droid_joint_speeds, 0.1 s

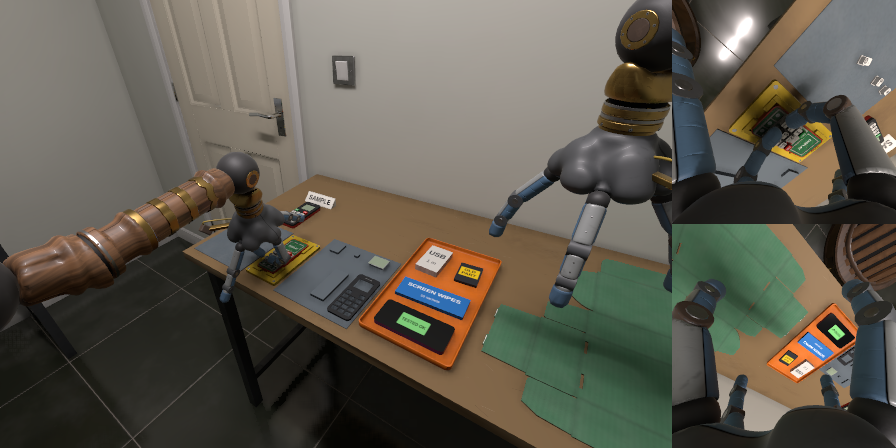R joints 55 76 -109 105 71 -76 -35, 623 -267 1045, 0 0 -100, 0 100 0, 195, tips 0 -110 179, 109 0 179, 0 109 179, -109 0 179. L joints 2 -10 5 104 -8 -80 -91, 517 337 828, 22 17 -96, -10 98 15, 15, tips 0 17 163, 144 0 160, 0 -18 163, -145 0 158. Torso joints 585. Base. Camera 105 -255 1358, 64 55 -53, 63 -78 -5

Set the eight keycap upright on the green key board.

[0.00, 0.00, 0.00, 0.00, 0.00, 0.00, 0.00, 0.00, 0.000, 0.000, 0.000, 0.000, 0.000, 0.000, 0.000, 0.000, 0.000, 0.000, 0.000, 0.000, 0.03, 0.04, 0.05, -0.01, 0.09, -0.06, -0.09, 0.92, 0.000, 0.023, 0.000, -0.016, 0.000, 0.007, 0.000, 0.000, 0.000, 0.000, 0.000, 0.000, 0.000, 0.000, 0.000, 0.00]
